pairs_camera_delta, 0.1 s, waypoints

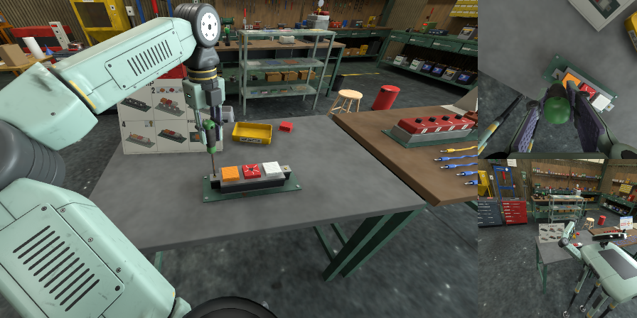R -81 -67 511, 0 77 64, 74 -43 52, 31. Base. Head -7 40. Camera 496, 0 -77 -64

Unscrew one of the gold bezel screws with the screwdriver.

position x=-1 y=+2 z=+2 rotation rx=+0.0 ry=-24.1 rz=-20.3 grip=-3 | base forward=+0 left=+0 turn_left=+0.0
